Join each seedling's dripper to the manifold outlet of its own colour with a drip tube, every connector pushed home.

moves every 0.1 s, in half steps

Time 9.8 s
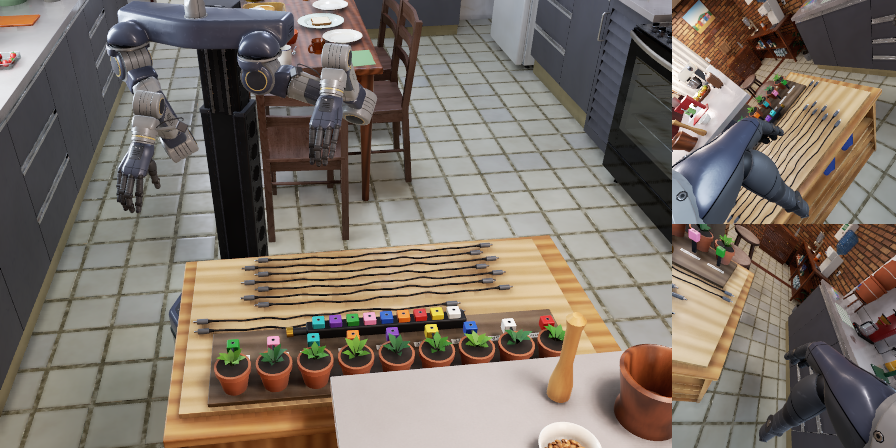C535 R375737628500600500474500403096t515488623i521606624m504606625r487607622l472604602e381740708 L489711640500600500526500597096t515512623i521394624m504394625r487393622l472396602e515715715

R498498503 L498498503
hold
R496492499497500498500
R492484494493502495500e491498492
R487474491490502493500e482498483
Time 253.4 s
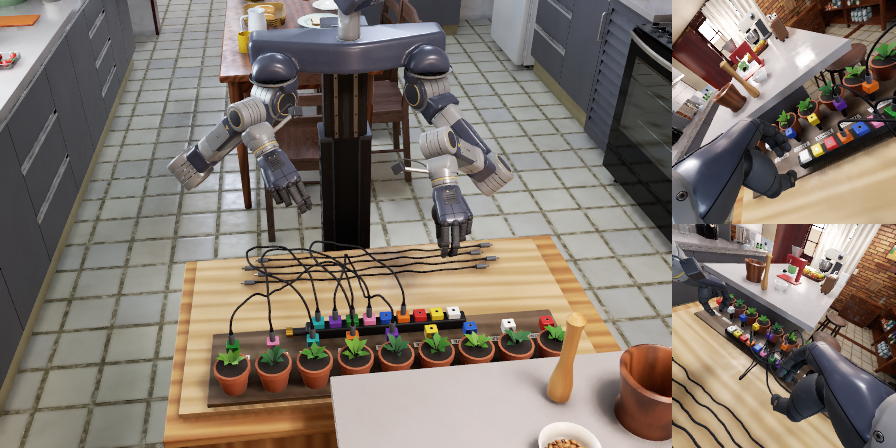C535 R481716584532594507534495406026t515526624i523567625m506567625r490540566l479539559e405721636 L561734564502599490482511598027t515473624i524431625m506432625r490460566l479461559e601732640

R582542539505498511500e532494464 L559546562507504500500t500501500i500499500m500501500r499500500l500500501
R583560527497498512500e536506469 L558546564506506499500t500497500i500502500m500502500r500500499l501500500
R582568522494496513500 L558546564504506501500t500502501i500503500r500500501l500500501
R580568521493496514500 L559546562504504501500t500499500i500502500e516542583
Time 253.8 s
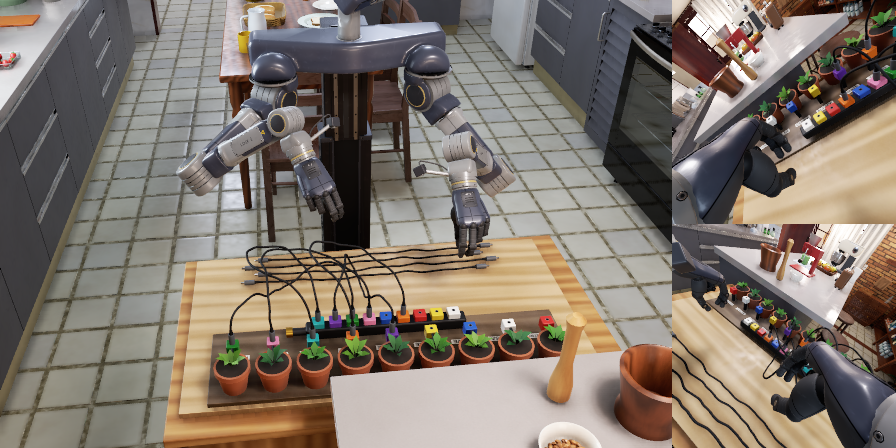C535 R498728591524597508536499407026t515526624i523567625m506567625r490540566l479539559e413721629 L574745577501600493485507599022t515471624i524433625m506434625r490460565l479461559e607743657

R581570519491496513500 L559548562504504501500t500501501i500503500m500501500r500500501e510540584
R581570519491496513500 L559546562504504501500t500498500i500501500m500501500e498540585
R580570521491498513500 L557546563507504500500t500499500i500502500m500502500e487538583
R579570520492498512500 L555546562506504499500t500497499l501500500e479534580
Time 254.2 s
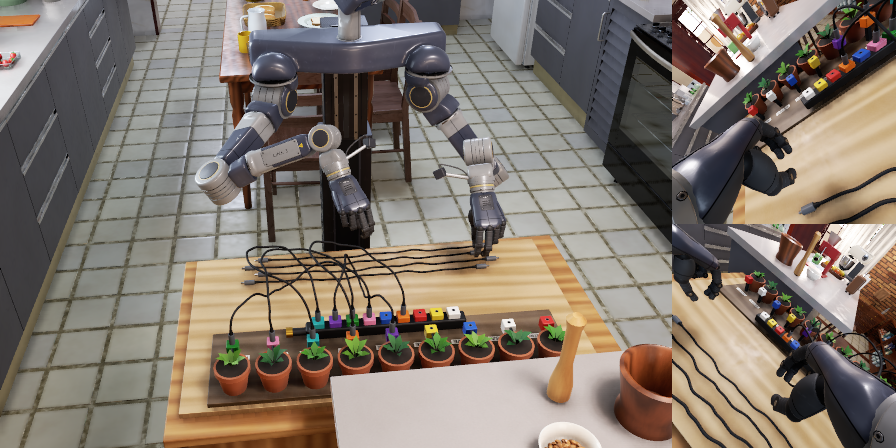C535 R516743594513599502539497408026t515526624i523567625m506567625r490540566l479539559e426723621 L587755591500600497488503599020t515470624i524435625m506435625r490460566l478461559e606752677

R577568519492496512500 L553542558504504501500t500499500i500502500
R571564517492496512500 L549538553504504501500t500497500m500501500r500500499
R551546513494498508500 L535528538503504499500t500500501r499500500
R530528509497500505500 L519516525t500498500i500502500m500502500r500500499
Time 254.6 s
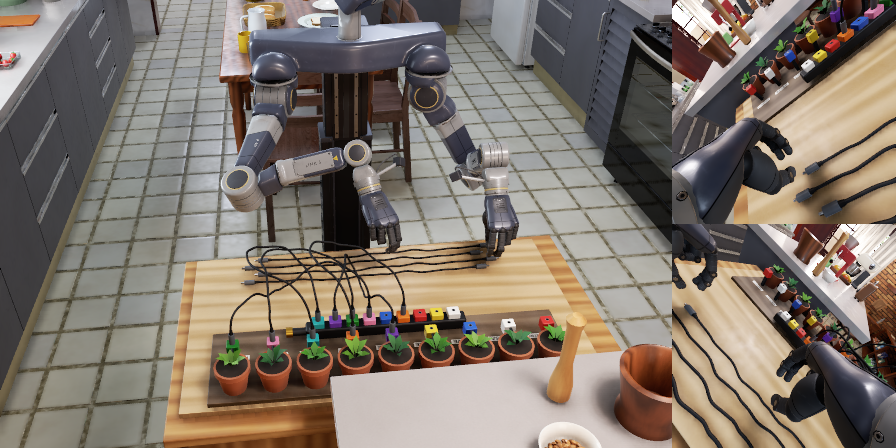C535 R531757598505600498541496409026t515526624i523567625m506567625r490540566l479539559e441726617 L597764601500600499491501600016t515468624i524437625m506437625r490460566l479461559e600758690

R511512505 Lt500501500i500501500m500501500r500500501
R501502503 L499500504
Lm500499500
hold
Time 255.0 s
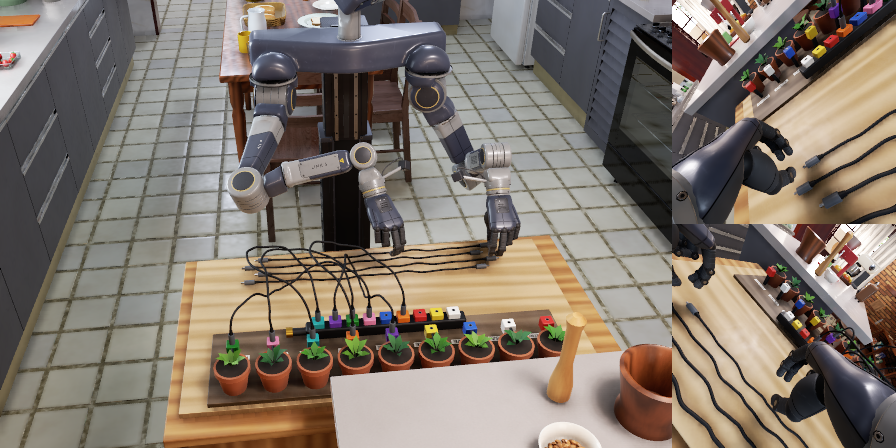C535 R533758598504600497541496409026t515526624i523567625m506567625r490540566l479539559e443726617 L598765603500600500492500600016t515469624i524438625m506438625r490460566l479461559e599758692

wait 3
L497498501
hold
hold
R499500502
hold
L496502502
L491508503
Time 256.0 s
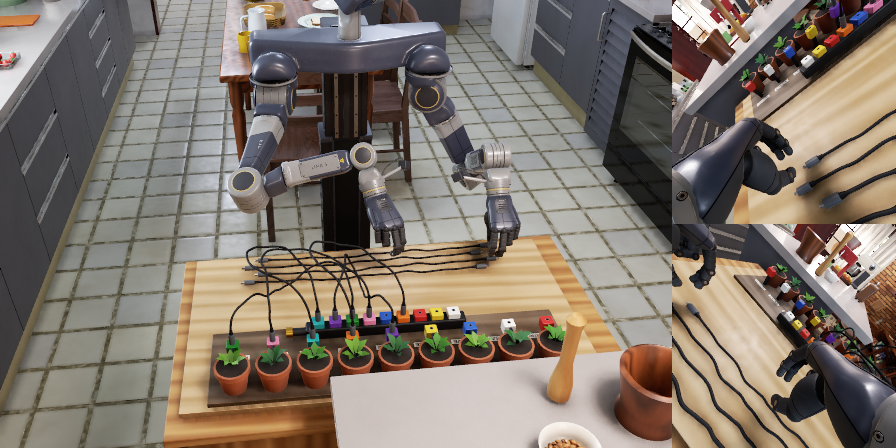C535 R533758598504600497541496409026t515526624i523567625m506567625r490540566l479539559e443726617 L598765603500600500491500600016t515469624i524438625m506437625r490460566l479461559e599758692

L482518502500502500500
L476530500
L477536501500502500500
L482534502
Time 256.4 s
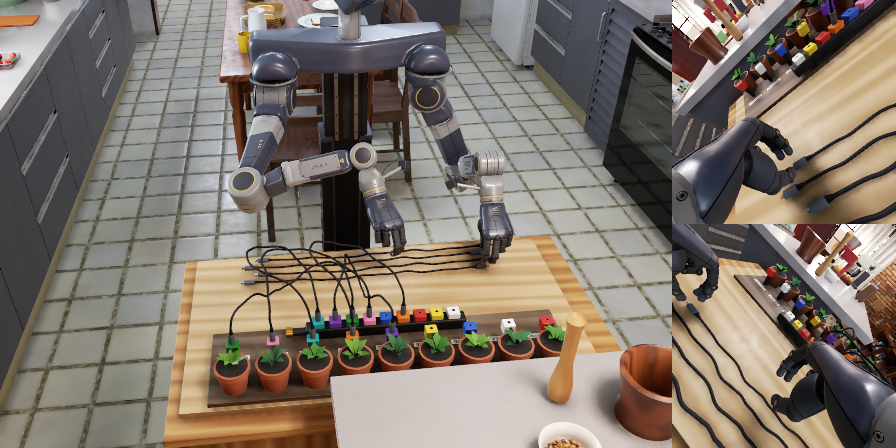C535 R533758598504600497541496409026t515526624i523567625m506567625r490540566l479539559e443726617 L594771603500600500493500600016t515469624i524438625m506437625r490460566l479461559e592762694

L489528502
L496520502
L499514502
L499510502e502500504
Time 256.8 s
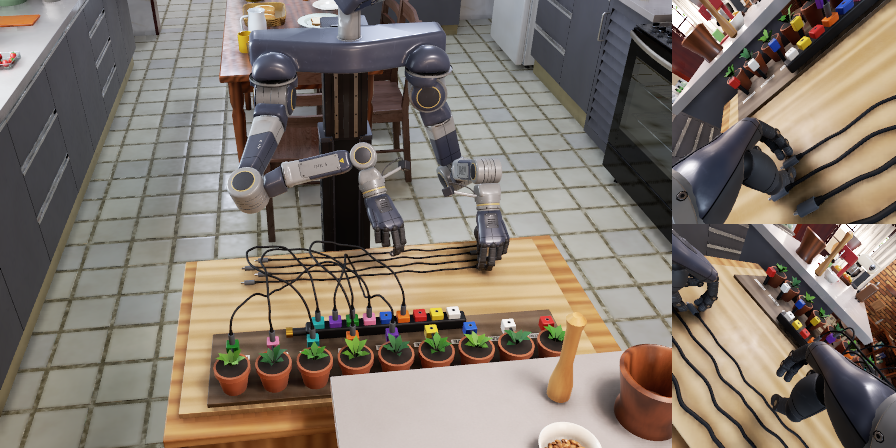C535 R533758598504600497541496409026t515526624i523567625m506567625r490540566l479539559e443726617 L593776603500600500493500600016t515469624i524438625m506437625r490460566l479461559e587764695

L499506502e506498502
Le503498499
hold
hold
Lt500496500i500505500m500504500
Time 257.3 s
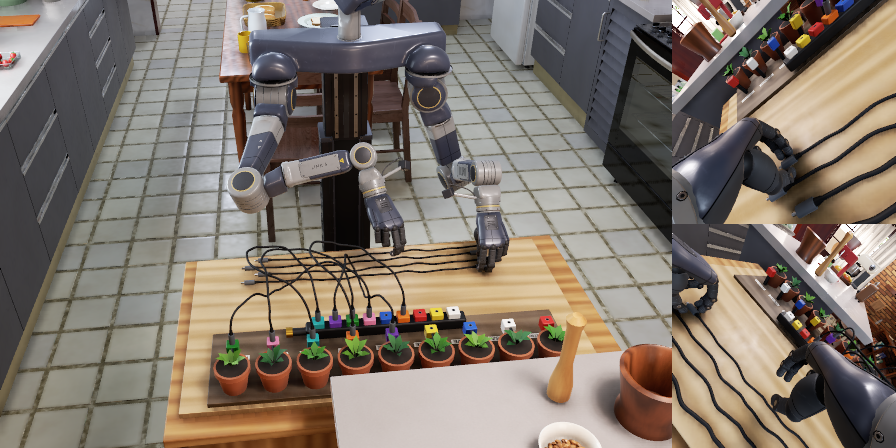C535 R533758598504600497541496409026t515526624i523567625m506567625r490540566l479539559e443726617 L593777602500600500493500600016t515469624i524438625m506437625r490460566l479461559e588764696

hold
Lt500496500i500505500m500504500
Lt500501500i500501500m500505500
hold
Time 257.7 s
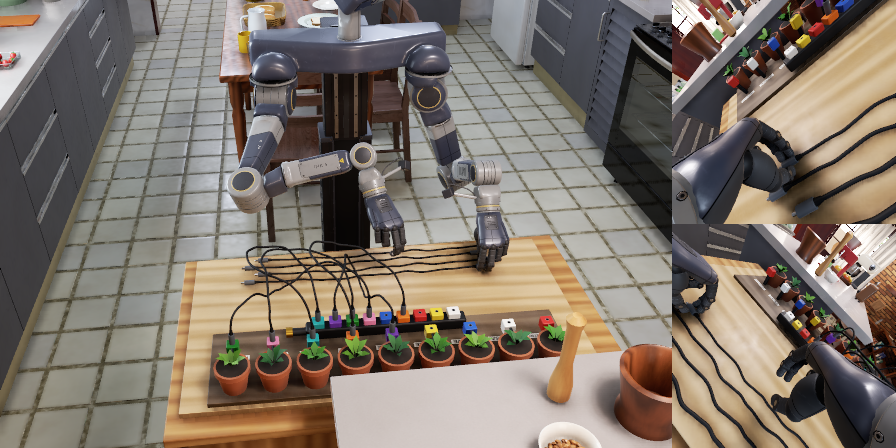C535 R533758598504600497541496409026t515526624i523567625m506567625r490540566l479539559e443726617 L593777602500600500493500600010t515467625i524442626m506442625r490460566l479461559e588764696

Lt500495499i499504499m500501499r500500499
Lt501486496i499507498m500502498r500500497l500500498
Lt502481494i499509497m500504497
Lt502482494m500507497r500500497l501500497
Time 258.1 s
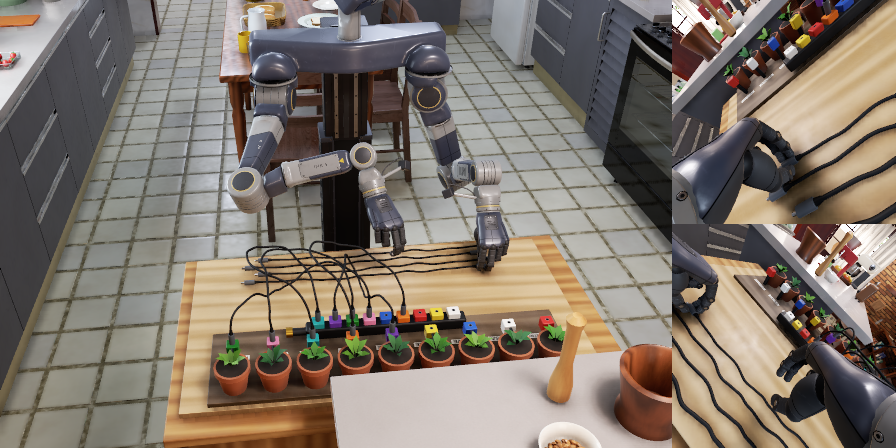C535 R533758598504600497541496409026t515526624i523567625m506567625r490540566l479539559e443726617 L593777602500600500493500600008t515465624i524443626m506442625r490460565l479461558e588764696

Li498509496r500500497
Lr500500497l501499498
Lr500500497l500500498
Li498509497r500500497l500500498
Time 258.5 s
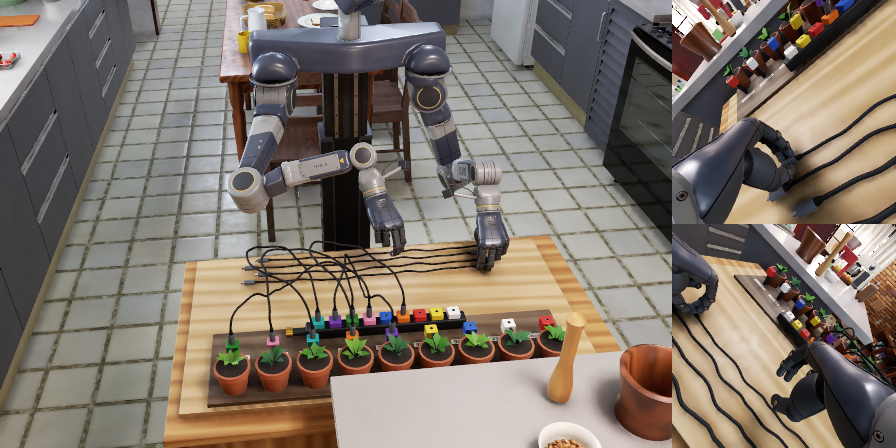C535 R533758598504600497541496409026t515526624i523567625m506567625r490540566l479539559e443726617 L593777602500600500493500600007t515465624i524443625m507442625r490460561l479460555e588764696

hold
Lr500499497l500499498
L499494502
L499484502
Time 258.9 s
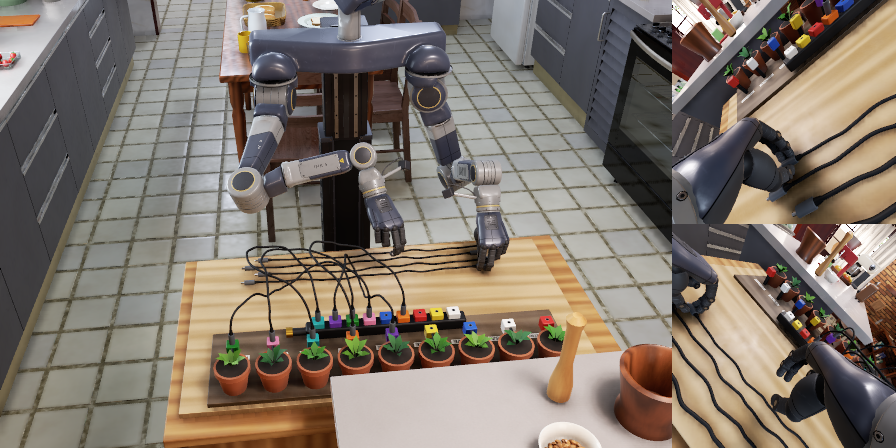C535 R533758598504600497541496409026t515526624i523567625m506567625r490540566l479539559e443726617 L593777602500600500493500600007t515465624i524443626m507442625r490459557l479460552e588763696

L497466501499502502500m499508496r499499499l500499499
L499444497495504504500
L501426491489506505500
L500410486483510508500r500498499l500499499
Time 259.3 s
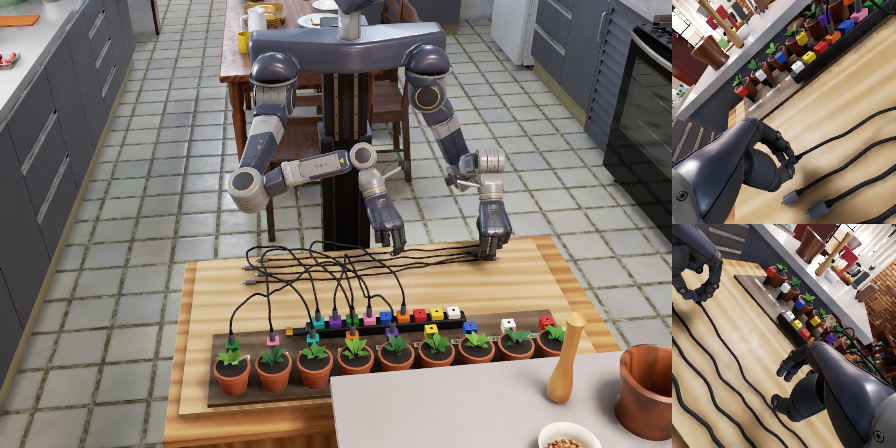C535 R533758598504600497541496409026t515526624i523567625m506567625r490540566l479539559e443726617 L593768602498600497495503600007t515465624i524443626m506442625r490459557l478459552e596760692

L500402483478512511500
L501398481477514513500e555464477
L501396481477514513500
L501398481477514513500
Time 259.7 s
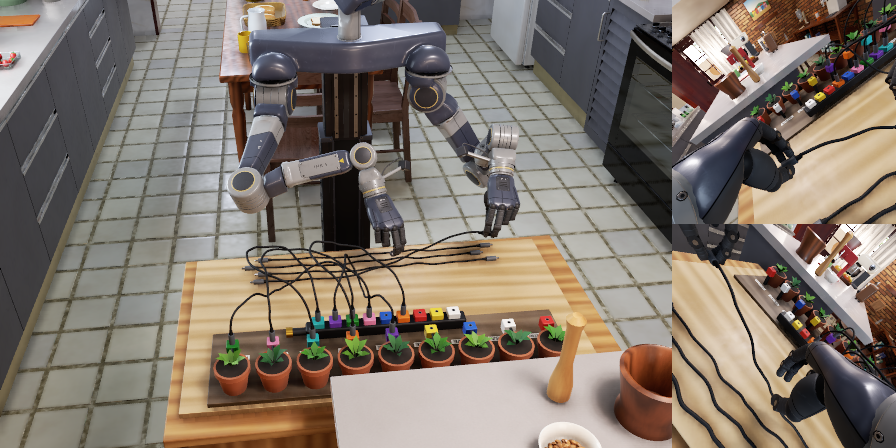C535 R533758598504600497541496409026t515526624i523567625m506567625r490540566l479539559e443727617 L593746597489598482504518598007t515465624i524443626m506442625r490457556l478458551e607753687

L499398480477514513500
L501398481477512513500
L500398483479512513500e537458470
L500398486480512511500e536454472
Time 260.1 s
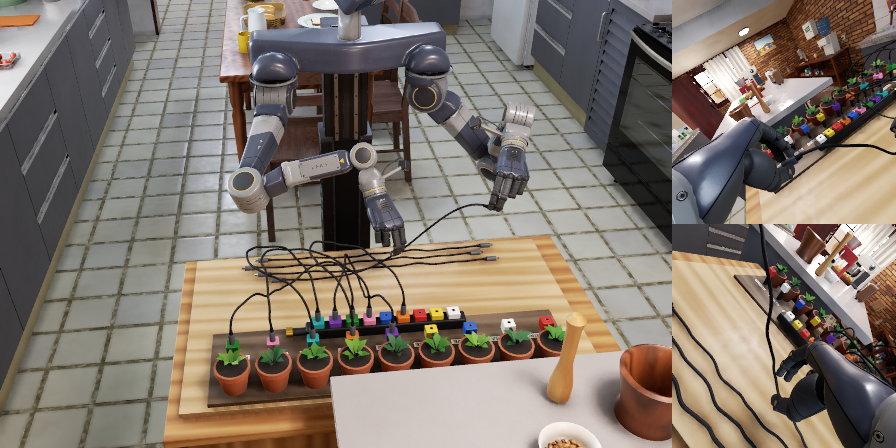C535 R533758598504600497541496409026t515526624i523567625m506567625r490540566l479539559e443726617 L593721591476591466511537592007t515465624i524443626m506442625r490457556l478458551e615745680

L500398490482510509500e533454469
L498396496482510509500e529454469
L497396498483510510500e527452470
L497396498484508509500
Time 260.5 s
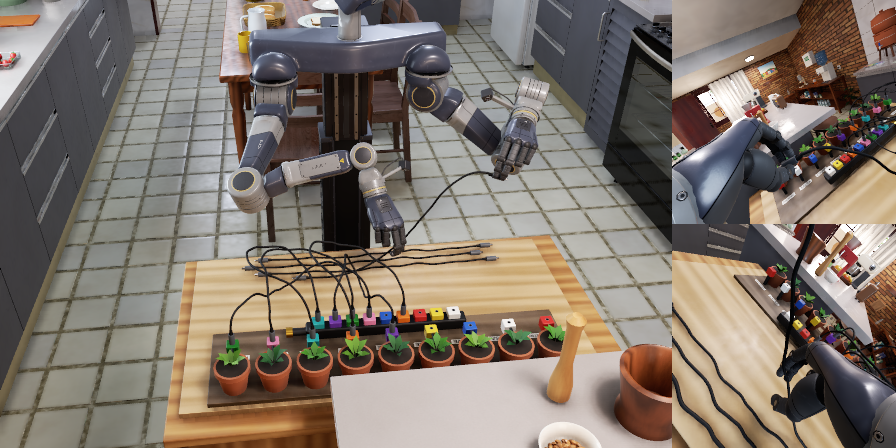C535 R533758598504600497541496409026t515526624i523567625m506567625r490540566l479539559e443726617 L593698589467584457515550585007t515465624i524443626m506442625r490457556l478458551e622734674

L498396499484508509500
L498396499484510509500t503483494m499507497
L497398498484508509500
L497398498484508509500e513444470
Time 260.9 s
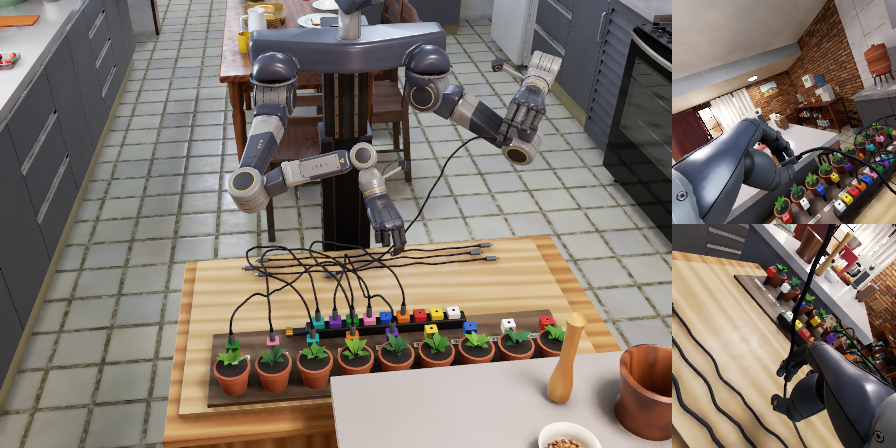C535 R533758598504600497541496409026t515526624i523567625m506567625r490540566l479539559e443726617 L592676588459576450517560578007t515465624i524443626m506442625r490457556l478458551e626722666

L497398498484508509500e510442471
L497398498486508507500e507440471
L497408498488508507500
L497422498491506506500
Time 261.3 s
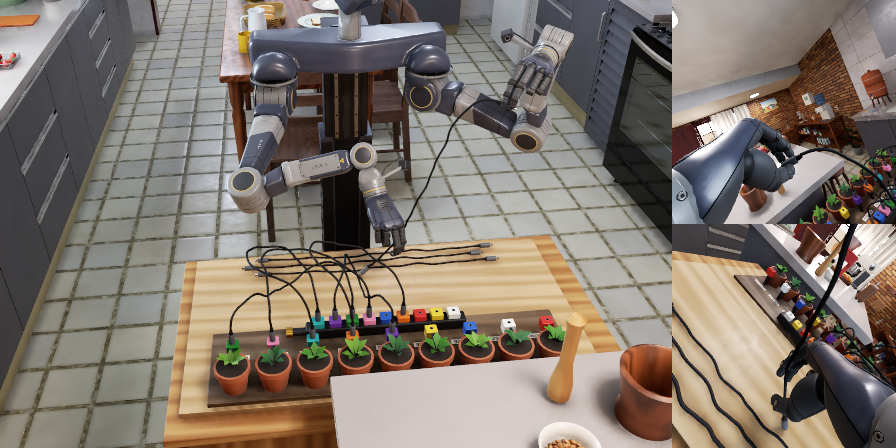C535 R533758598504600497541496409026t515526624i523567625m506567625r490540566l479539559e443726617 L592656587452569446518568571007t515465624i524443626m506442625r490457556l478458551e628709660

L497442501493502503500
L496464502
L496482502
hold
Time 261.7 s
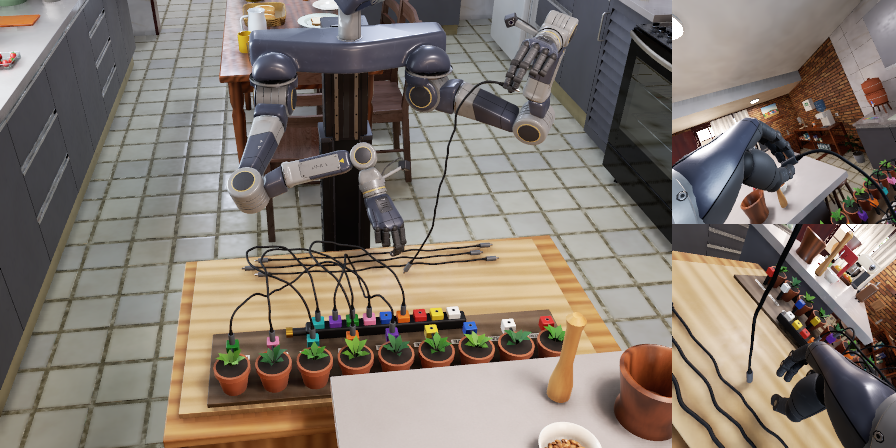C535 R533758598504600497541496409026t515526624i523567625m506567625r490540566l479539559e443726617 L592645586450567445519571568007t515465624i524443626m506442625r490457556l478458551e628702658

hold
hold
hold
hold
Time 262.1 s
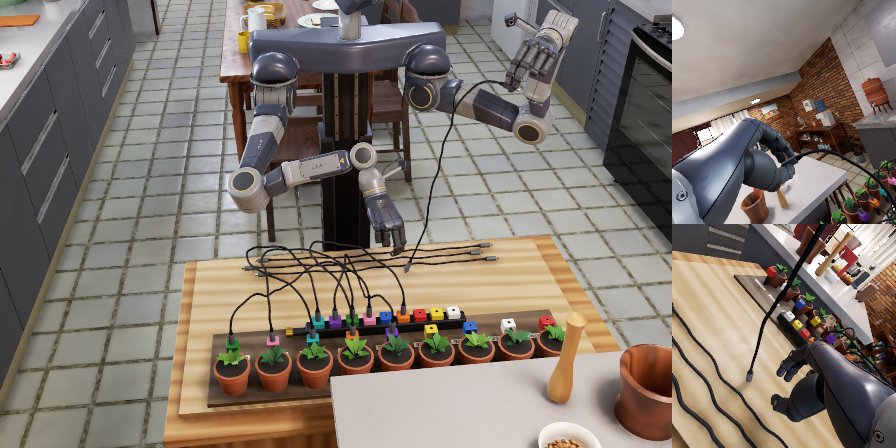C535 R533758598504600497541496409026t515526624i523567625m506567625r490540566l479539559e443726617 L592645586450567445518571568007t515465624i524443626m506442625r490457556l478458551e628702658

hold
hold
hold
hold
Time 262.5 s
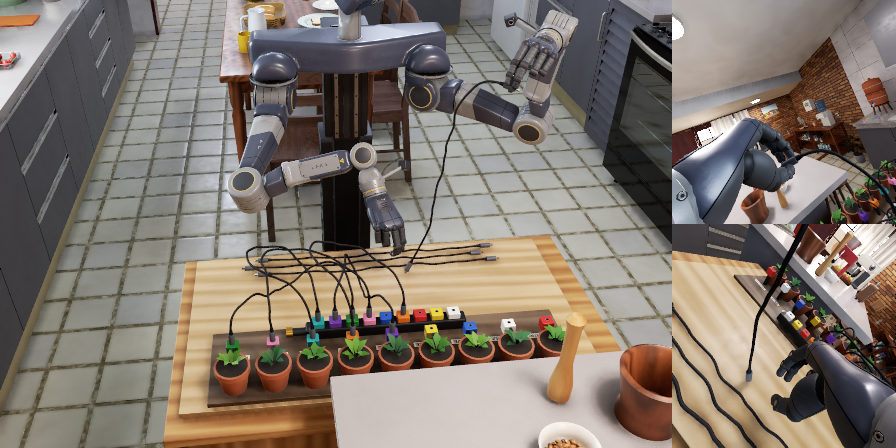C535 R533758598504600497541496409026t515526624i523567625m506567625r490540566l479539559e443726617 L592645586450567445518571568007t515465624i524443626m506442625r490457556l478458551e628702658

hold
hold
hold
hold
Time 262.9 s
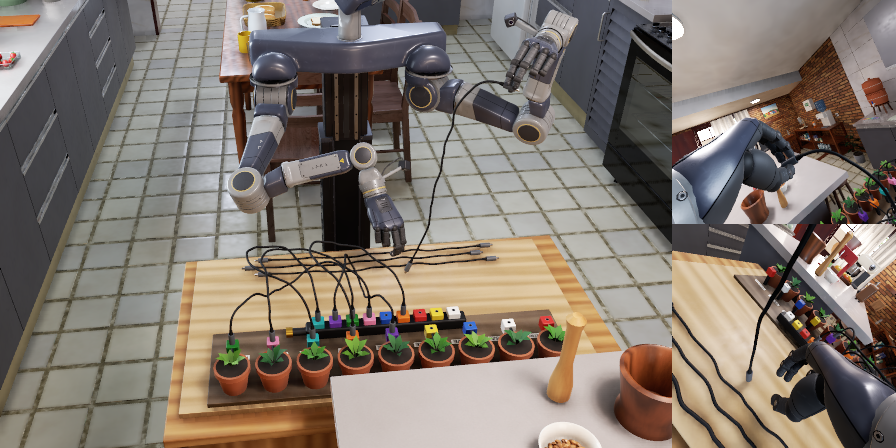C535 R533758598504600497541496409026t515526624i523567625m506567625r490540566l479539559e443726617 L592645586450567445518571568007t515465624i524443626m506442625r490457556l478458551e628703658

hold
hold
hold
hold
hold
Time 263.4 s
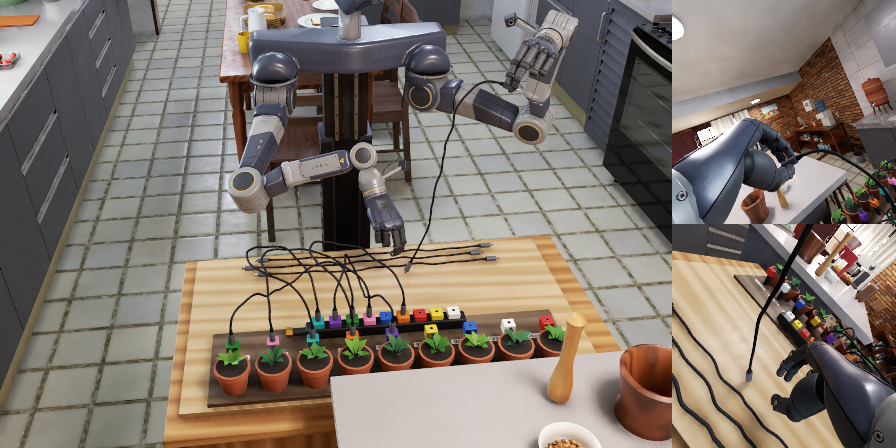C535 R533758598504600497541496409026t515526624i523567625m506567625r490540566l479539559e443726617 L592645586450567445518571568007t515465624i524443626m506442625r490457556l478458551e628702658

R506508502501500503500
R514518500e518496495
R527530499503500502500
R533538498505500503500
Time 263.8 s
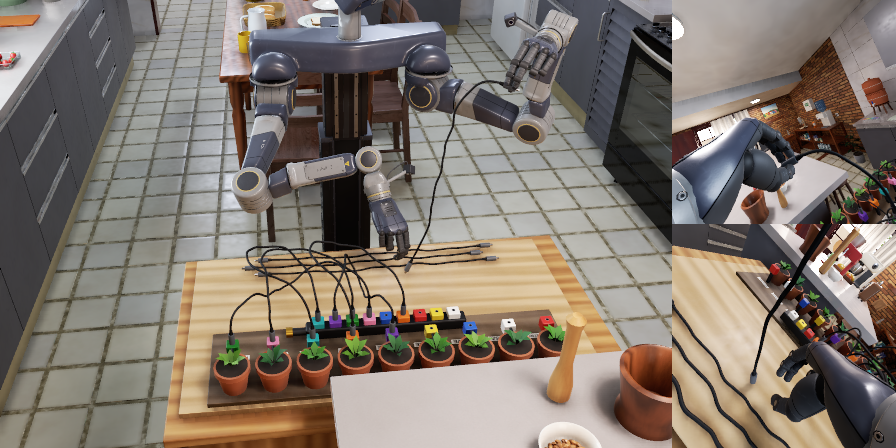C535 R536762598502600498541498409026t515526624i523567625m506567625r490540566l479539559e446726616 L592645586450567445518571568007t515465624i524443626m506442625r490457556l478458551e628702658

R527532499505500503500
R517520500
R507508500 L495498504
R499502502
